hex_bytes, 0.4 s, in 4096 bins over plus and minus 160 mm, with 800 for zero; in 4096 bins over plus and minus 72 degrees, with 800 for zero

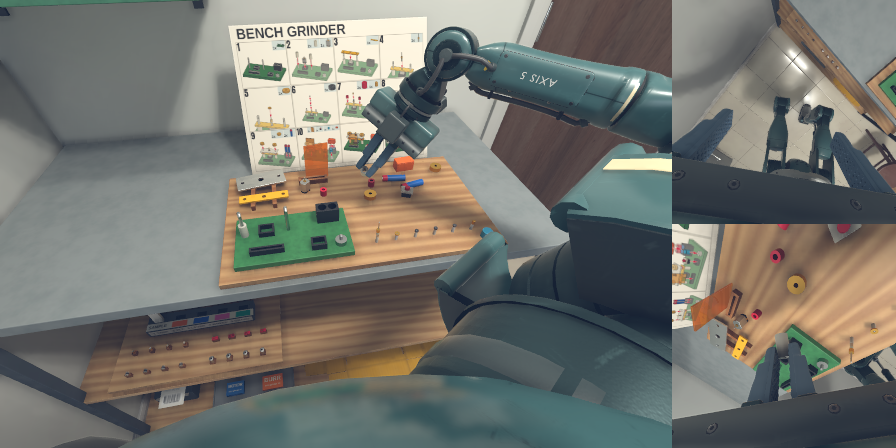R 57 320 455, -47 88 3, 74 41 -53, 12. L -360 102 68, 0 100 0, 76 0 65, 110. Base. Head -40 46. Camera 442, 0 72 70, 100 0 0

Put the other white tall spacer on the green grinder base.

5D46C58E07E96D7965FFF800800800800800800000800800800800800
